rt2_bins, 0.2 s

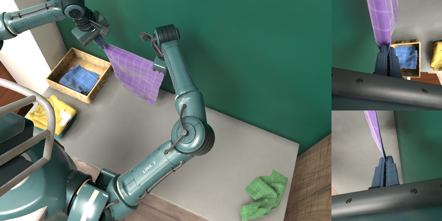R 548 -197 1138, 21 6 -97, 98 1 22, 2. L 542 52 1150, 23 -14 -96, -87 41 -27, 2. Base. Camera -15 -396 1911, 46 15 -88, 39 -92 5

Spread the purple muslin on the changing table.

0 145 129 122 126 122 128 255 146 128 119 123 127 157 255 128 128 128
